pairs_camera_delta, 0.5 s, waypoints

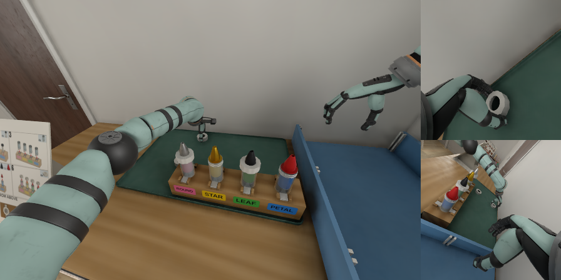R 335 -43 379, 6 82 57, -81 -29 50, 57, tips 13 4 104, 18 74 105, 3 74 105. L -38 -21 715, 6 82 57, -6 58 -82, 52, tips 13 -7 105, 17 -72 105, 3 -72 105. Base. Head 14 21. Camera 1275, -6 -82 -57

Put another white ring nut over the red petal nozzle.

R: position x=+0 y=+0 z=+0 grip=+1 thumb thumb_x=+0 thumb_y=+0 thumb_z=+0 index index_x=+0 index_y=+0 index_z=+0 middle middle_x=+0 middle_y=+0 middle_z=+0 | L: position x=+1 y=+0 z=-1 rotation rx=-0.1 ry=+0.0 rz=+0.0 grip=-26 thumb thumb_x=+1 thumb_y=-24 thumb_z=-4 index index_x=+0 index_y=+14 index_z=-2 middle middle_x=+0 middle_y=+8 middle_z=-1 | base forward=+0 left=+0 turn_left=+0.0 | head pan=-0.1 tilt=-0.1
